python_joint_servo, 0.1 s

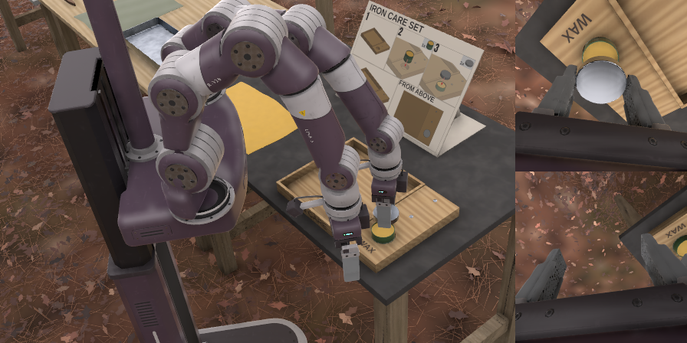R joints 19 7 39 116 0 17 -19, 321 -279 1028, 1 0 -100, 0 100 0, 94. L joints -35 53 23 71 -1 33 15, 445 -79 925, 1 0 -100, 35 94 1, 58. Torso joints 833. Base. Camera 209 -1133 1993, -3 76 -64, 99 -8 -14
right.servo_j([0.330, 0.119, 0.685, 2.025, -0.002, 0.305, -0.330])
right.gripper.move(0.094)
left.servo_j([-0.612, 0.927, 0.398, 1.236, -0.014, 0.575, 0.264])
left.gripper.move(0.058)
torso.move(0.833)
base.move(0.000, 0.000, 0.000)

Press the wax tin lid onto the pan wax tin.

right.servo_j([0.329, 0.118, 0.685, 2.025, -0.002, 0.305, -0.329])
left.servo_j([-0.616, 0.973, 0.421, 1.223, -0.014, 0.514, 0.269])
left.gripper.move(0.049)
